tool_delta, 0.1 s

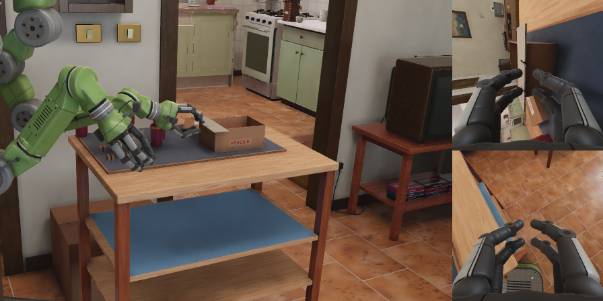R -179 495 1312, 64 77 2, -3 5 -100, 10, tips 18 -13 147, 18 13 146, -18 13 146, -18 -13 146. L -68 523 1759, 84 35 42, -31 94 -16, 16, tips 18 16 147, 18 -16 147, -18 -16 147, -18 16 147. Base. Camera 618, 2 33 94, 100 -6 0

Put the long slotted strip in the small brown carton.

R500500500500500500501t500500499i500500500m500500501r500500501 L499499505500500500499t500500500i500500500m500500500r500500500 B500500500
